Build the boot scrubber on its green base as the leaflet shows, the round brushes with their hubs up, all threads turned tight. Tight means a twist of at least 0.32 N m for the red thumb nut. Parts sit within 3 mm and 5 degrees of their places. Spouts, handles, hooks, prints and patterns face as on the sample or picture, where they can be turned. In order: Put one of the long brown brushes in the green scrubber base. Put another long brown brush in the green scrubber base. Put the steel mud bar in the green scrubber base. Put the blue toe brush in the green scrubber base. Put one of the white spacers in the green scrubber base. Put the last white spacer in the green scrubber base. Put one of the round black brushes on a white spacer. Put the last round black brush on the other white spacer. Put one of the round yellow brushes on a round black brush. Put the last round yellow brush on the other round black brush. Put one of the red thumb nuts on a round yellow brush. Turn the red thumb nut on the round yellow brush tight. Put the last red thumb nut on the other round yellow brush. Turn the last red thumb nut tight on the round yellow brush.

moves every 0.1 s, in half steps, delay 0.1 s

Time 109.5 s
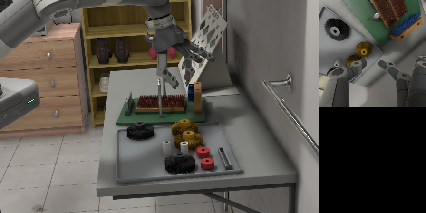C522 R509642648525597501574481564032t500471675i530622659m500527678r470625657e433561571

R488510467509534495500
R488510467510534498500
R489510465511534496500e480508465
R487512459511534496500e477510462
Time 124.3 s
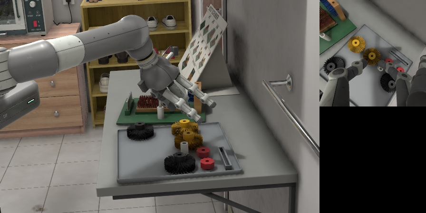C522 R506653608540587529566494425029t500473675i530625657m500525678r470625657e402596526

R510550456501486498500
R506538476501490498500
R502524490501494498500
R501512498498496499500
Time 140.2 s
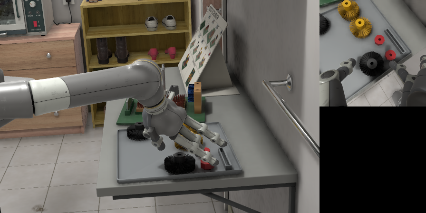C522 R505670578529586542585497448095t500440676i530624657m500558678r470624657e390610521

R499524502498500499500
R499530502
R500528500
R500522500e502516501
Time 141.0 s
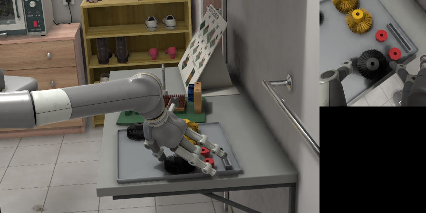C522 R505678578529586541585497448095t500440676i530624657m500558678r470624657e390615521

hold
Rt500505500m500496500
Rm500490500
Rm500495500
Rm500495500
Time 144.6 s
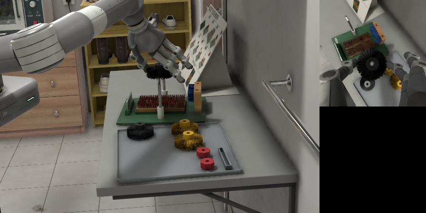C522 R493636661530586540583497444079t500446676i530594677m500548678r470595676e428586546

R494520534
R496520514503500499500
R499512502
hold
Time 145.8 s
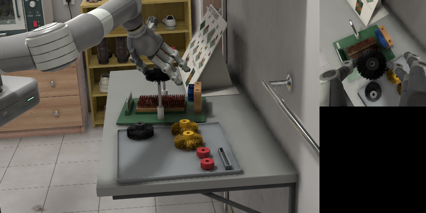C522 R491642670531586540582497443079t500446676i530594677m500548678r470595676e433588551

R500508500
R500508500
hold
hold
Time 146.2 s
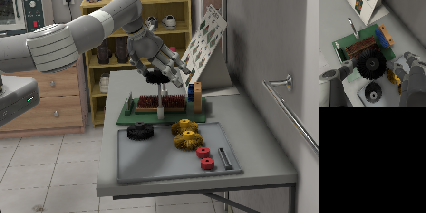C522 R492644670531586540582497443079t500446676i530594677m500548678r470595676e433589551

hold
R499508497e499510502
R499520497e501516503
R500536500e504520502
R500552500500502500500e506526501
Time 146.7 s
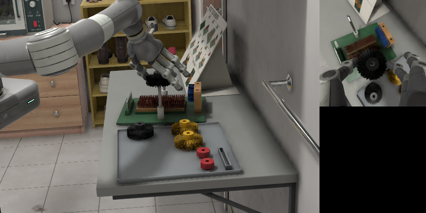C522 R492647670531586540582497443079t500446676i530594677m500548678r470595676e433591551

R500566500
R501568498500500500500
R499556497
R498542499
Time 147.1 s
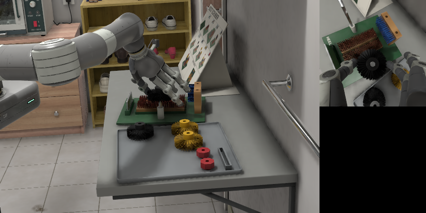C522 R492661670531586540582497443079t500446676i530594677m500548678r470595676e435597551

R498528499
R500518500
R500510500
hold
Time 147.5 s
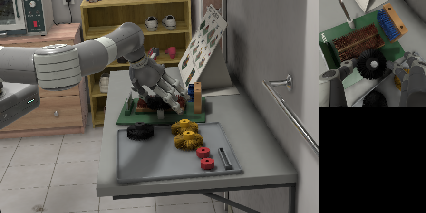C522 R492667670531586540582497443079t500446676i530594677m500548678r470595676e435601550

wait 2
Rt500516498m500477496
Rt500505500m500492500
Rt500499500m500501500
Rt500498500m500502500
Rt500497501m500503500
Rt500496501m500503500
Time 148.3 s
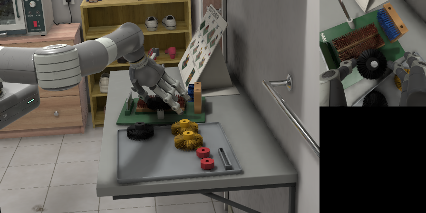C522 R491667670531586540582497443083t500444676i530594677m500551678r470595676e435601550

hold
Rt500495500i500513494m500508500r500512494
Rt500494499i500517491m500510500r500517491
Ri500517490r500517490
Rt500497499i500514490r500516489
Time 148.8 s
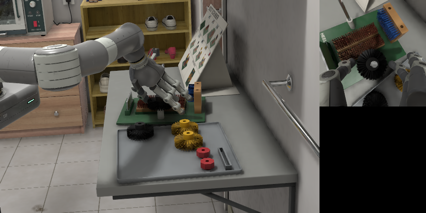C522 R492667670531586540582497443096t500438677i530604672m500558678r470605671e435601550

Rt500500499i500514489r500513490
Rt500500499i500511491r500510492
hold
R500498500
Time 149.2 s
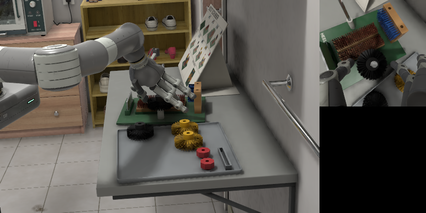C522 R492667670531586540582497443103t500436676i530621660m500562678r470622659e435601550

R500490500497500501500i500502499
R499482497496498500500t500500501e501488503
R494468489492494503500
R488460477489492504500
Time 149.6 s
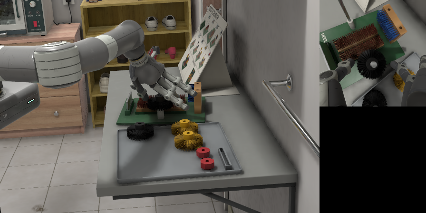C522 R492665670531587539582496443103t500436675i530625657m500562678r470625657e435599551

R477462457487490505500
R466474437486488507500e463460471
R461488424487490505500e454478460
R459502419489490506500
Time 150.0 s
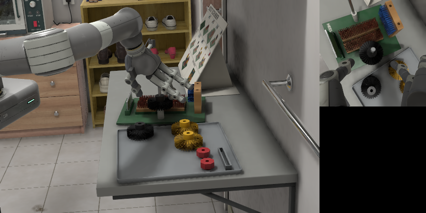C522 R487657661525591532586494450103t500436676i530625657m500562678r470624657e430590548

R458516421488490508500
R462526427486490507500
R473536447486490507500
R484542467488490508500e498500499
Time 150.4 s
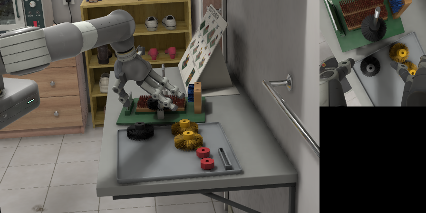C522 R478660643519595525590493457103t500436676i530625657m500562678r470624657e419586539

R494536484491492505500
R498524495494496504500
hold
hold
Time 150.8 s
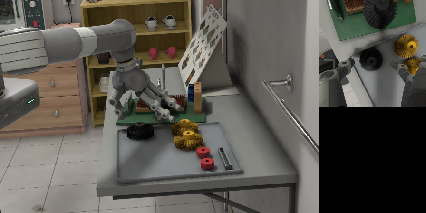C522 R475668638514597520593494463103t500436676i530625657m500562678r470624657e419586539

R500500500
hold
Rt500504500m500496500
R499506502i500499501m500493500
R499514502501498498500t500503500i500500499m500497500
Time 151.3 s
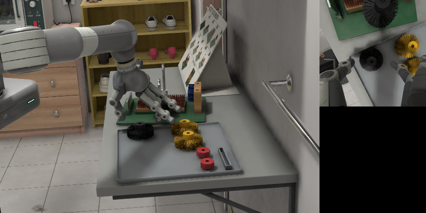C522 R475668638514597520593495463100t500437676i530625657m500560678r470624657e419586539

R499524502t500505500i500499501m500492500r500499501
R499528502t500512500i500495504m500482499r500496504
R499530502t500500499i500501499m500502500r500500499
R500528500t500497500i500501499e505522498
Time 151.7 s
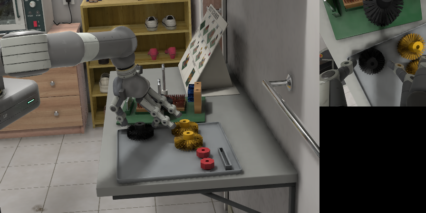C522 R475674639514597520593494464079t500445676i530622659m500547678r470622659e420588539

R500522500r500503497e503518497
R500516500t500497500
R500508500
hold
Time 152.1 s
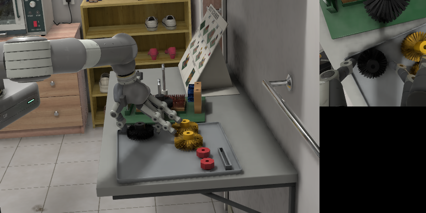C522 R475678639514597520593494464095t500440676i530624657m500558678r470625656e421592539

hold
R498500499
Rt500505500m500496500
R500500500t500506500m500490500
Rm500495500
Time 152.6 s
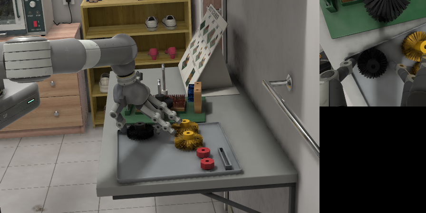C522 R475678639514597520593494464094t500440676i530624657m500558678r470625657e421592539

Rm500495500
Rm500496500
Rm500493500r500499501
Rt500509500i500494505m500482498r500495505
Rt500517498i500493506m500472495r500493506
Rt500519498i500492506m500471494r500493506
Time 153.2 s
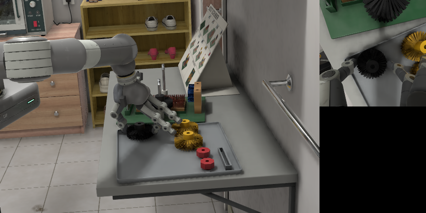C522 R475678639514597520593494464081t500444676i530623658m500549678r470624658e421592539

Rt500522497i500492506m500470494r500492506
R500498500t500520498i500492506r500492506
R500490500t500518498i500492505m500472495r500492506
R500476500500502500500t500517498i500492505m500474495r500492505
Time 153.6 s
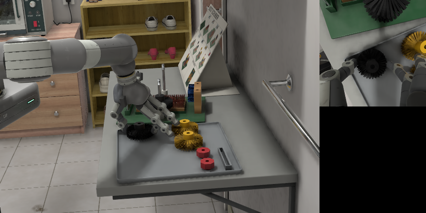C522 R475678639514597520593494464079t500446676i530613666m500548678r470614665e421592539

R500456500500506500500t500516499i500492505m500475496r500492505
R501436503499510502500i500492505m500476496r500493504e493472501
R502418510499514502500t500515499i500492505r500493504
R504406517499518502500i500493503r500494503
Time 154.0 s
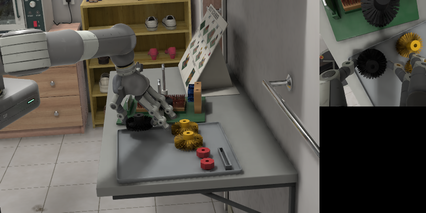C522 R475669639515597519591494460079t500446676i530604672m500548678r470605672e420587539

R506402531499520502500t500516499r500495502
R509406543499522502500e522452540
R516418557500522500500i500498501r500496502
R520428570500522500500
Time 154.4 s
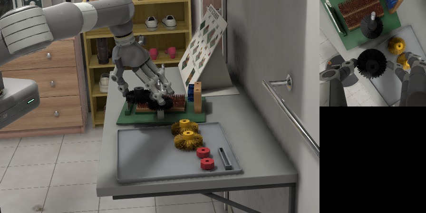C522 R477648645516597516584495446079t500445676i530596675m500548678r470598675e422575546

R521442581500522500500
R524454589500522500500e551470583
R525468594500520500500t500518498m500473495r500499500e553480589
R525480598500518500500t500520497m500470494e549484593
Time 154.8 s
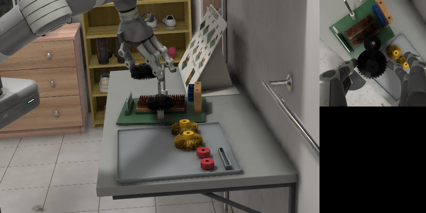C522 R481635663519597513573495432079t500445676i530595676m500548678r470595676e432566562

R526488601501516498500t500521497e545490596
R526494601501514498500e541496596
R527498599501512498500e536502597
R527502599501512498500e531506599
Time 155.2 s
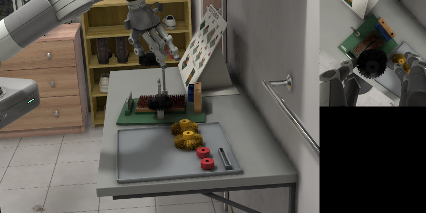C522 R487632685520598510564495423079t500446676i530595676m500548678r470594676e442564584

R525508598501516498500e526510601
R524514596502518496500e521516597
R522524579502520496500
R516532557502520496500
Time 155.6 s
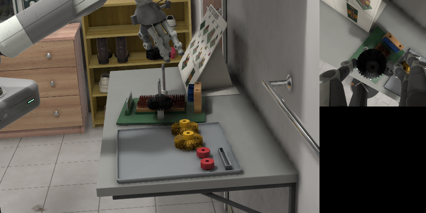C522 R493633707522597508554495416079t500446676i530595676m500548678r470594676e448566608

R509530530502516496500
R502524510503510499500
R500512500503504499500
R501504498
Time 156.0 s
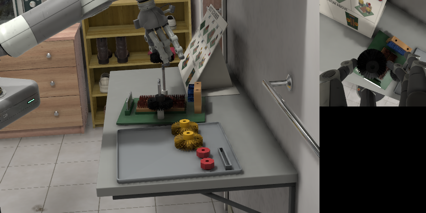C522 R495639715523597505543495410079t500446676i530595676m500548678r470594676e450569617

hold
hold
R501502498
R503504499
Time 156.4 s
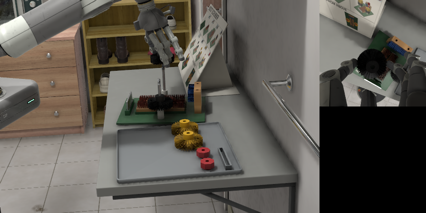C522 R495640715524597506543495410079t500446676i530595676m500548678r470594676e450570617

R503506499
R503508499
R501508498
R500508500
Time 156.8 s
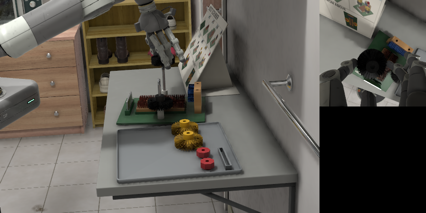C522 R496642715524597506543495410079t500446676i530595676m500548678r470594676e450570617

R500508500
R500508500
R500506500
hold
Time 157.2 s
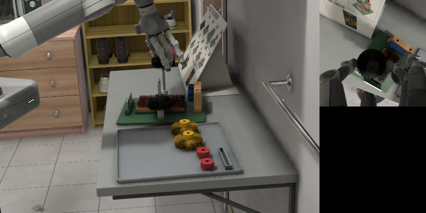C522 R496643715524597506543495410079t500446676i530595676m500548678r470594676e450571617

hold
hold
R500508500
R500518500e507516499
R500538500e511524500
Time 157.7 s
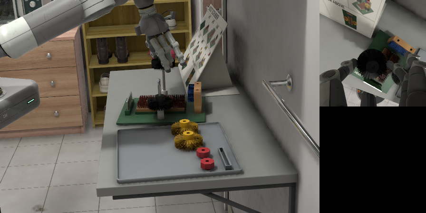C522 R496645715524597506543495410079t500446676i530595676m500548678r470594676e451572617

R500554500e511528500
R500566500e513534501
R500568500500502500500e513536501
R500556500e510528502
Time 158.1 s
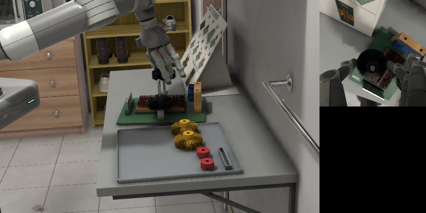C522 R496657715524597505543495410079t500446676i530595676m500548678r470594676e453578617

R500542500e508524501
R500528500
R500520500
hold
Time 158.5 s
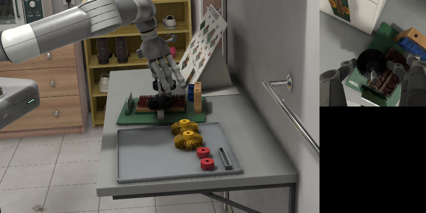C522 R496666715524597505542495409079t500446676i530595676m500548678r470594676e455583617

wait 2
R500500500t500510499m500484498
Rt500501500m500499500
Rt500498500m500501500
Rt500497500m500502500
Rt500496501m500503500
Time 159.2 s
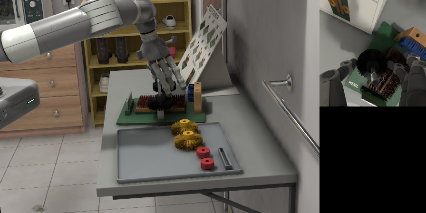C522 R496667715524597505542495410083t500444676i530595676m500550678r470594676e455584617

Rm500503500
hold
Rt500495500i500515492m500510500r500515492
Rt500495499i500520489r500520489
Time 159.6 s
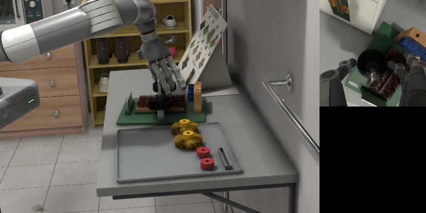C522 R496667715524597505542495410089t500441677i530595676m500553678r470595676e455584617

Ri500520488r500522486
Rt500499500i500515489r500515489
Rt500499500i500510491r500511492
Ri500507494m500501500r500507495
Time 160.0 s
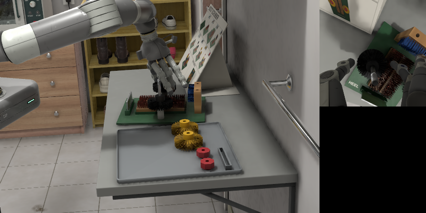C522 R496667715524597505542495410102t500436676i530619662m500562678r470619661e455584617

Rr500504497
R500494500i500503498
R500484500t500499500
R498468499500498500500t500499500
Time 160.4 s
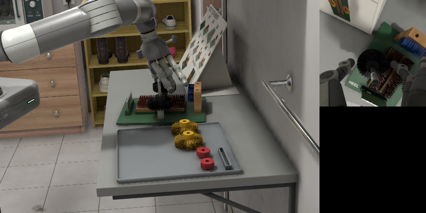C522 R496666715524597505542495410102t500436676i530625657m500562678r470624657e455584617

R499448497501494498500
R502428490503488497500e490468474
R504414480505482498500e489468456
R509412460507478499500
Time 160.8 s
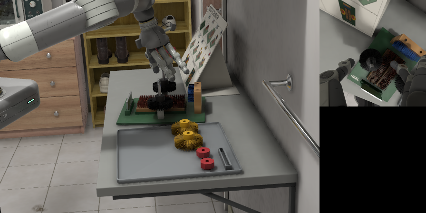C522 R496653714525596509548496413103t500436676i530625657m500562678r470624657e453578614

R511420439507476499500
R514438423507476499500
R519456412508478497500e477496398
R520472404508480497500e476510396
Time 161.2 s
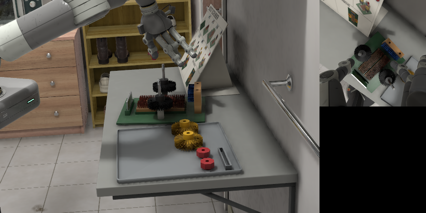C522 R499637700524595519563499423103t500436676i530625657m500562678r470624657e449571597

R520484400505482498500e472514400
R521494398505484498500e469518406
R520502400505484498500e465520410
R520508400503484497500e463522416
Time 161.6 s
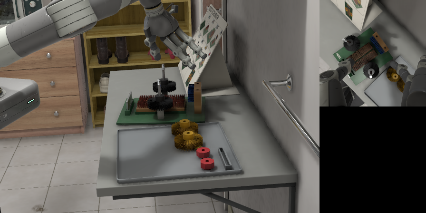C522 R503634678523593527574501432103t500436676i530625657m500562678r470624657e443574575

R518516399504486495500e461530420
R519524401506484496500e460540421
R518534403506482496500e461546429
R519548412507482494500e463552436
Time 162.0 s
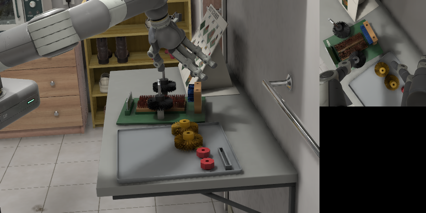C522 R507638656523591534582501443103t500436676i530625657m500562678r470624657e434581556

R516560424505480493500e466558444
R511572439506480492500e471566452
R508582458508480492500e476572461
R505584474507484494500e482566472
